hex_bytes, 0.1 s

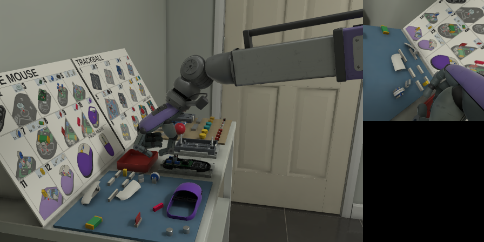R -62 321 755, 2 100 0, -97 2 -23, 1, tips 18 33 104, 18 62 105, 7 36 86, -9 31 78, -18 32 69. Base. Camera 371, 0 29 96, 100 -1 0

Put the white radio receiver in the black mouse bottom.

83A88C8137F87FF6CAFD2800800800800800800800800800800800800800800800800800800
